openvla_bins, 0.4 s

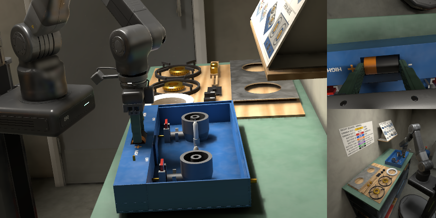R -61 57 1336, 8 94 34, 5 -34 94, 58. Base. Camera 1416, -8 -94 -34

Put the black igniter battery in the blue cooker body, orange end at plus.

128 129 128 128 128 128 170 128 128 128
